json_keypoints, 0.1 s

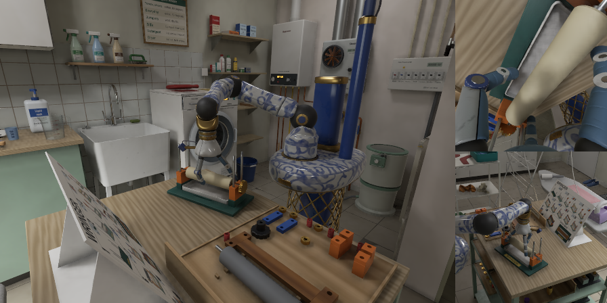R 496 -111 84, 1 0 -100, -97 -23 -1, 131, tips 0 -30 145, 82 48 140, -83 48 140. Base. Camera 1005 517 444, -66 -69 -30, -72 69 1
{"arm": {"points": [494.8, -110.9, 203.7, 569.2, -93.5, 84.3, 422.0, -127.8, 83.2], "thumb": [0.0, -29.9, 145.5], "index": [82.4, 47.8, 139.9], "middle": [-82.6, 48.1, 140.4]}, "base": [0.0, 0.0, 0.000]}

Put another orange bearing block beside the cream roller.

{"arm": {"points": [494.4, -110.9, 209.5, 566.1, -94.2, 90.0, 424.3, -127.2, 89.0], "thumb": [0.0, -56.9, 147.0], "index": [65.9, 38.4, 146.4], "middle": [-66.1, 38.1, 146.3]}, "base": [0.0, 0.1, 0.000]}
